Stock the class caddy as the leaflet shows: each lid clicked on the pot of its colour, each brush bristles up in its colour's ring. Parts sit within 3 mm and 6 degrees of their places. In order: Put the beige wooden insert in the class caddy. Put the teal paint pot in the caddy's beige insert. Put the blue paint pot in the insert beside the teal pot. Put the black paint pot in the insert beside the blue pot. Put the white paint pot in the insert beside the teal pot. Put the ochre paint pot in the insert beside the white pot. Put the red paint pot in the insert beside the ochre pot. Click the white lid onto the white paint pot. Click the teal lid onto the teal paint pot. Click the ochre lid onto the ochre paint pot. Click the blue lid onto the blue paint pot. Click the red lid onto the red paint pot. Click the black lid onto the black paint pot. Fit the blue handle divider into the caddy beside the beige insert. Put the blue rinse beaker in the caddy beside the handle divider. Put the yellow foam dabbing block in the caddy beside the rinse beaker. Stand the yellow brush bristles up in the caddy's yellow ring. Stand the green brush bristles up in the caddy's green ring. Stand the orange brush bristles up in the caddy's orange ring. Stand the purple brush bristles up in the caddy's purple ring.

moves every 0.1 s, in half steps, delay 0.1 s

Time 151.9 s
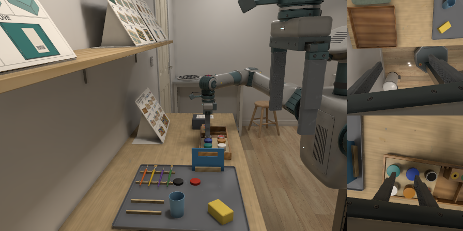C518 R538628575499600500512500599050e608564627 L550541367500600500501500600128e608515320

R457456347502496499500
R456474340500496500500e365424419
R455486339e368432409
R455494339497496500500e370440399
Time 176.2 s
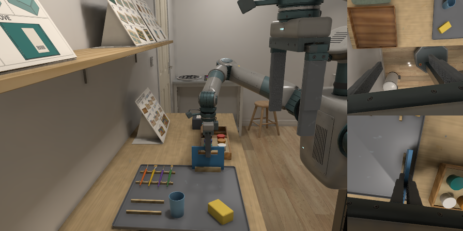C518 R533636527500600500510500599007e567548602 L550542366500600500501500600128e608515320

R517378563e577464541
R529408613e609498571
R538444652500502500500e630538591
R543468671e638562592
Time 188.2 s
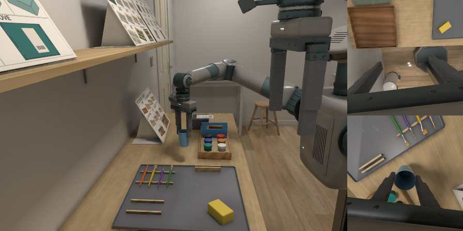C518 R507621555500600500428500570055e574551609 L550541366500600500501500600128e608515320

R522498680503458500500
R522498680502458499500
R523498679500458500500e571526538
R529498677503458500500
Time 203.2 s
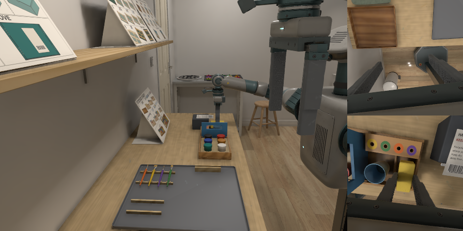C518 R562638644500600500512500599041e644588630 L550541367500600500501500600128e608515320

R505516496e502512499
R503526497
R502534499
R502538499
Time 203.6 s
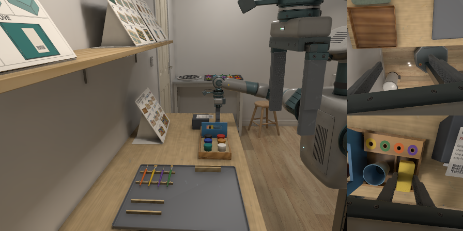C518 R562641643500600500513500599041e645590630 L550541367500600500501500600128e608515320

R502534499
R503522497
hold
hold
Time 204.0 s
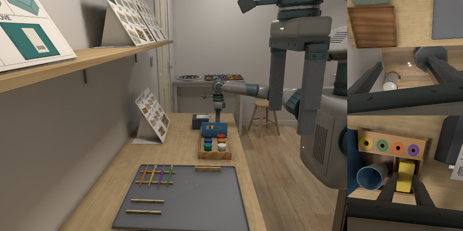C518 R562647643500600500513500599041e646591630 L550541367500600500501500600128e608515320

R502498499
hold
hold
R502498499500500500519
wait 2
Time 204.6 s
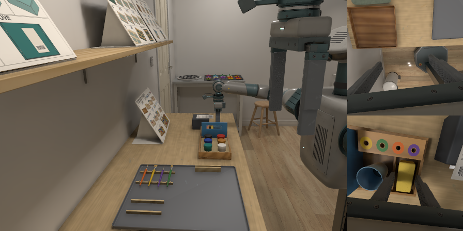C518 R562647643500600500513500599060e646591630 L550541367500600500501500600128e608515320

hold
R502482499
R502454499
R498418494498498501500
R489382483498494504500e471478505
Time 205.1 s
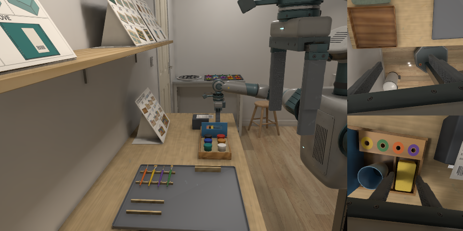C518 R562644643500600500513500599060e646590630 L550541367500600500501500600128e608515320

R469372458495486507496e457470507
R442388421492474512500
R415416388487462516497
R399446365484454518500
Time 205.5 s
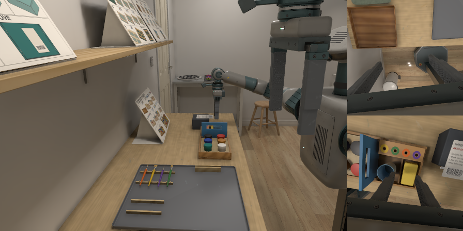C518 R558626638496600497506503600056e640586631 L550541367500600500501500600128e608515320

R392466356482450522497
R390480350480450523500
R390488350480450523497
R390492347480450523500
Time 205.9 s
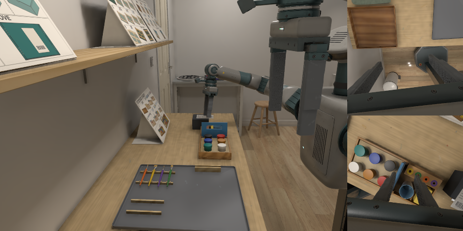C518 R540619615487598486478511597050e630577631 L550541367500600500501500600128e608515320

R390496347480450523496e416446488
R390496347479450525500e412442483
R390496350479450525497
R390494350480450526500
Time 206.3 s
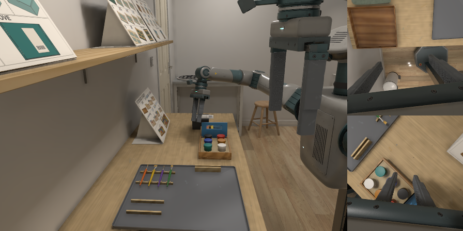C518 R522618590482594472450516585043e616568629 L550541367500600500501500600128e608515320

R391496349480450526497
R391496349480450526500
R392496350480450526496e372478446
R392498350480450526500e371486439
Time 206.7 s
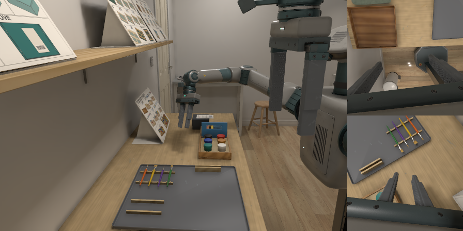C518 R504617566480588456426516565037e598561624 L550541366500600500501500600128e608515320

R394504352479450525497
R398512354480452523500
R401528361480454523500
R407548369482458522500
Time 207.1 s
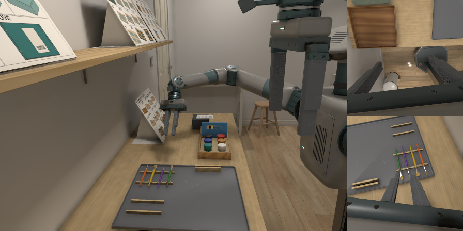C518 R486617541485580442409511539030e576559613 L550541366500600500501500600128e608515320

R418574386485462520496
R435598406488470517500e410574423
R454608434490478513500e431572437
R473600460e460564460
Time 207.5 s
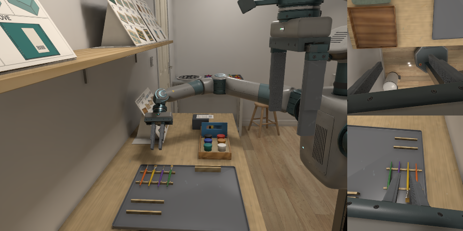C518 R472628521492573432401504516026e557569599 L550542366500600500501500600128e608515320

R488576482
hold
R500518500500500503500
hold
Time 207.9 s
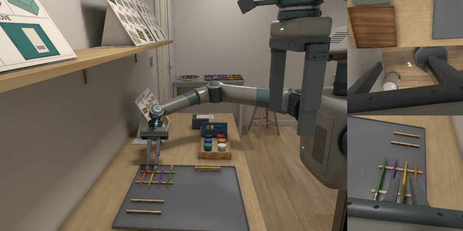C518 R469641516493571430401501511026e552577594 L550541366500600500501500600128e609515320

hold
hold
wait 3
R503498503
hold
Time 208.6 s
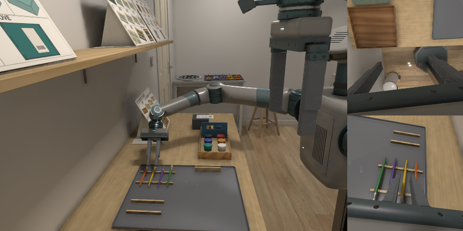C518 R469642516493571430401500510026e552578594 L550541366500600500501500600128e609515320

hold
hold
hold
R503516500
R501534502
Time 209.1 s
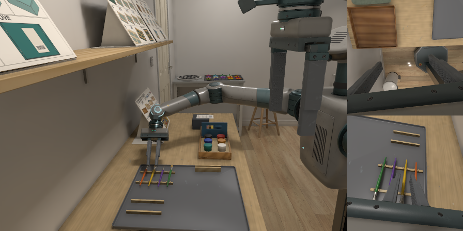C518 R469642517493571430401500510026e552578594 L550541366500600500501500600128e609515320

R501550502
R500554500
R500544500
R502532499
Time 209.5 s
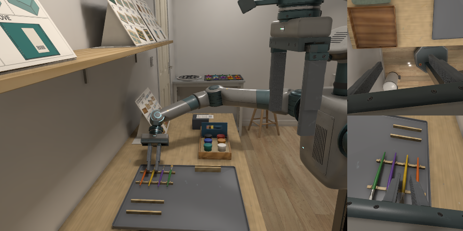C518 R469650517493571430401500510026e552582593 L550541366500600500501500600128e609515320

R503516500
hold
hold
hold
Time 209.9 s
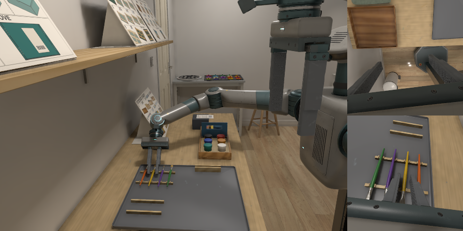C518 R469654517493571430401500510026e551584593 L550541366500600500501500600128e609515320

R502498499500500500474
hold
hold
R503498500
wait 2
R503470500
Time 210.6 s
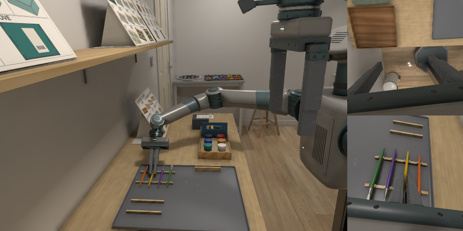C518 R469654517493571430401500510008e551584593 L550541366500600500501500600128e609515320

R503438500
R505396503501498502500e506442511
R510366510504498502500e509422511
R518344519507494505500e518412516
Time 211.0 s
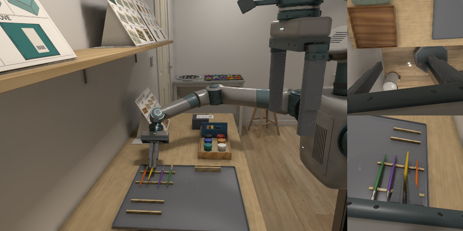C518 R469643517492571430401500510008e552580594 L550541366500600500501500600128e609515320

R528338529511490507500e525410518
R542340543514486512500e536410525
R556348557521480516500
R574368576528474521500
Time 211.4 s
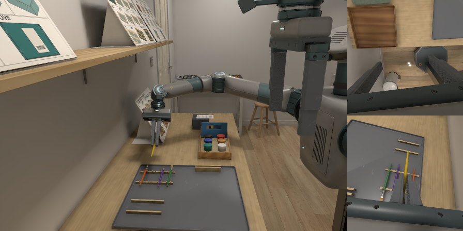C518 R474617522492575434400494505008e557565598 L550541366500600500501500600128e609515320

R591388594536468525500
R603416609542462530500
R613442622545460533500
R620470630549456535500e615484569
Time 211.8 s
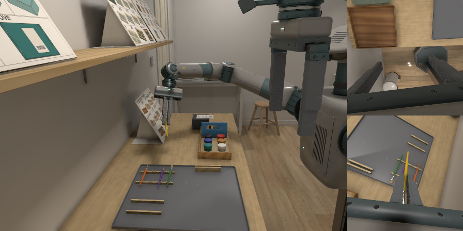C518 R488599537490585449404479484008e569553607 L550541366500600500501500600128e609515320

R621488634549456535500e623502570
R621498634550454537500e629520568
R621500634550454537500e634538564
R621502634552454535500
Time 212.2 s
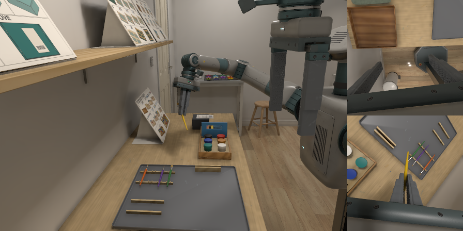C518 R507596559480593470417467454008e590553619 L550541366500600500501500600128e608515320

R619502632552456535500
R619500632553456537500
R618498631551456538500
R618496631551456538500
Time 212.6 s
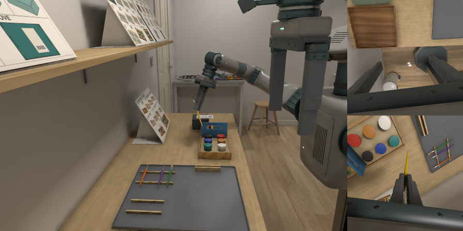C518 R527596581464593490440469426008e615564629 L550541366500600500501500600128e608515320

R617496629550456537500
R614498632553454537500e658646483
R601500632553456537500e650654466
R553514624548460534500e615632461
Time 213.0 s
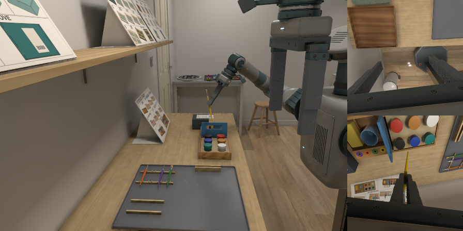C518 R545596603444583503468482407008e642585631 L550541367500600500501500600128e608515320

R500532608541466529500e578596466
R459558577528478519500e544554478
R445578544e523530487
R459584520e520522489
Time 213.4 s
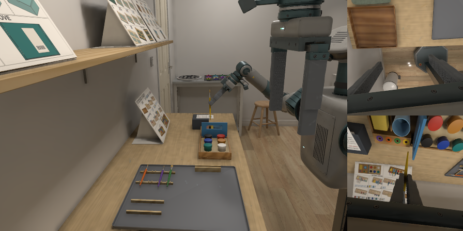C518 R545602620432573508487498401008e658603625 L550541367500600500501500600128e608515320

R481576505e521522488
R496552501
hold
hold
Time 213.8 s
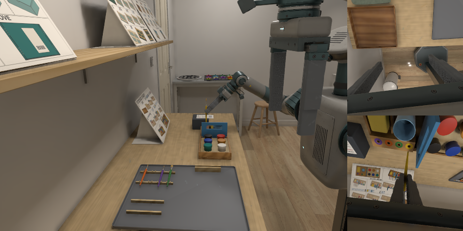C518 R541614621431572509488500401008e661607623 L550541367500600500501500600128e608515320

R500500497
hold
hold
hold
hold
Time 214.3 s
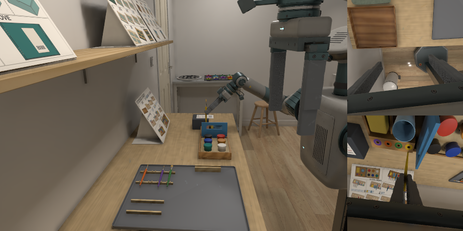C518 R541614621431572509488500401008e662607623 L550541367500600500501500600128e608515320

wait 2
R499514498
R496528498
R497536497
R499532498e508512494
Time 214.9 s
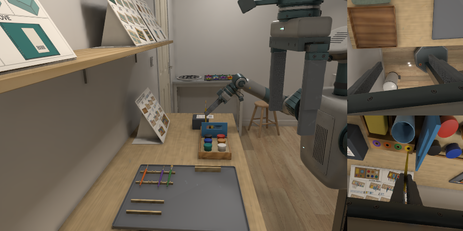C518 R540617621431572509488500401008e662607623 L550541366500600500501500600128e608515320

R502532499e509514492
R502534499e511518491
R502542499
R503546497
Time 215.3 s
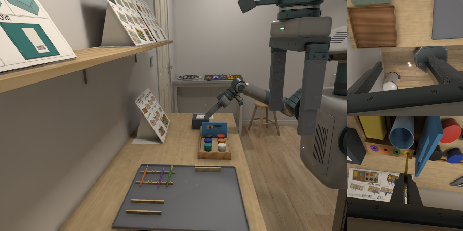C518 R540623621431572509488500401008e664609622 L550541367500600500501500600128e608515320

R503544500
R504536499
R502522499
R502510499e500508497
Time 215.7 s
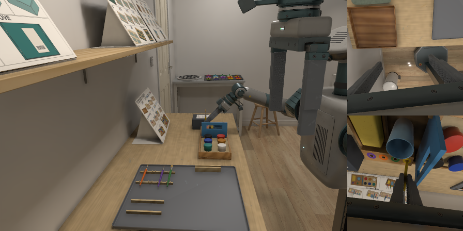C518 R540630621431572509488500401008e666611620 L550541367500600500501500600128e608515320

hold
hold
hold
R502500499500500500514
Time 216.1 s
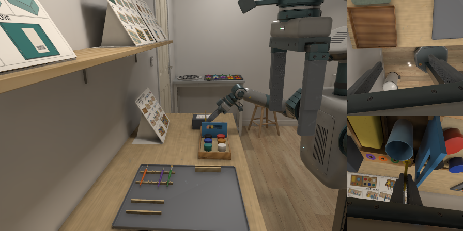C518 R540631621431572509488500401008e667612620 L550541366500600500501500600128e608515320

hold
hold
hold
R504494499
R520478496
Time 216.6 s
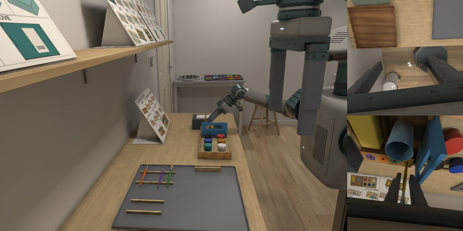C518 R540631621431572509488500401022e667612620 L550541367500600500501500600128e608515320

R542458495
R568430492e527508486
R582410480497504497500e522502490
R556412445483516485500e479464522
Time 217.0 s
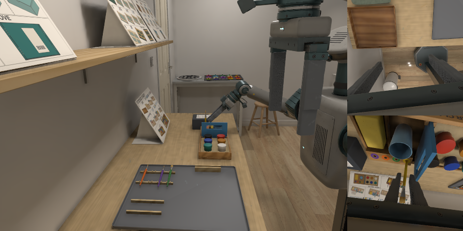C518 R547624620431572509487500401022e670613619 L550541367500600500501500600128e608515320

R515428403466528474500e420414554
R467454373456540464500e365372575
R438474360449546459500e332348569
R422488355448548457500e315342551
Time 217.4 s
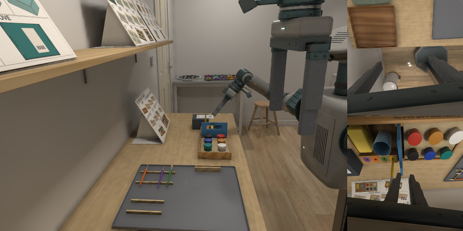C518 R549613605442582505471485406022e661603625 L550541366500600500501500600128e608515320

R416494354446548456500
R412498355448546457500
R409500355446546459500 L504498499
R408500353446548459500
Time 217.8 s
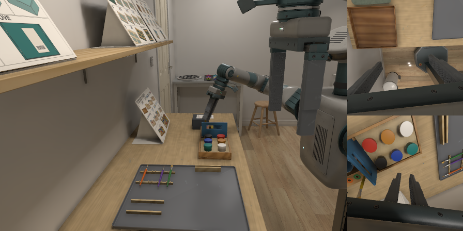C518 R535612582464593492441471425022e631577631 L550541367500600500501500600128e608515320

R405498353446548459503e341408461
R404496352446548459500e349424452
R402496353446548461500e359442446
R401500354447548463500e366462441
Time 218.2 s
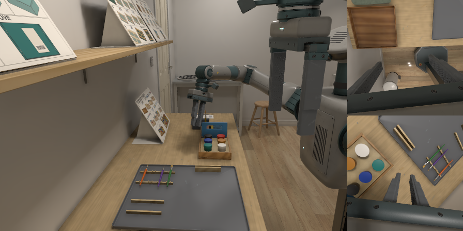C518 R519612558482594471417470454025e604561626 L550541367500600500501500600128e608515320

R400508357447548463500e375482441
R404520362448546465500e384502442
R406536368451544465500e394520444
R415558381455540470500e406540450
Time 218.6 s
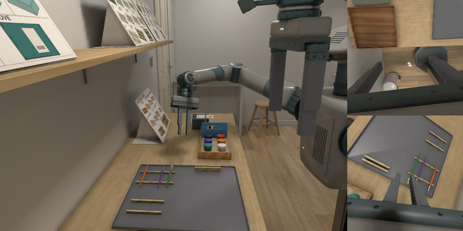C518 R503614534492585448403482485025e583556616 L550541366500600500501500600128e608515320

R423580398460536473500e417554454
R440602422468528479500
R456612443476520486500
R474606467487514493500
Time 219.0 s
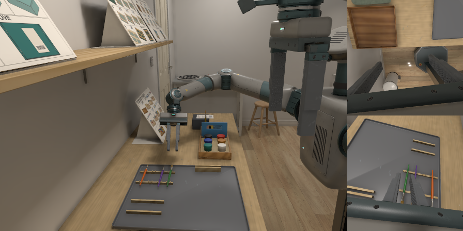C518 R491628517494574433400498506025e568563608 L550542366500600500501500600128e608515320

R486588483493508498500
R493554495
R499526498
hold
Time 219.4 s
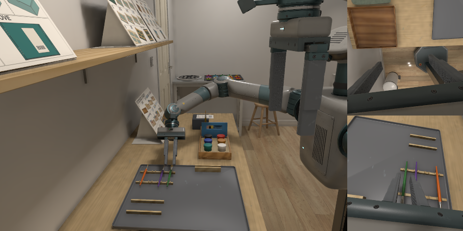C518 R489641514493571430401500510025e564572605 L550541366500600500501500600128e608515320

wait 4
R501498502
hold
R501498502
R501500502
hold
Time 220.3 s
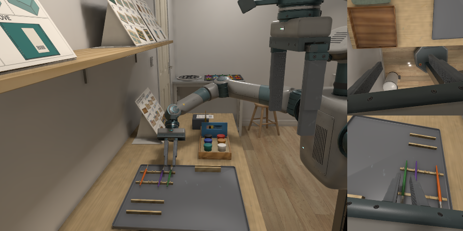C518 R489642514493571430401500510025e564573605 L550541366500600500501500600128e608515320

hold
hold
R503516503
R502534506
R501548504
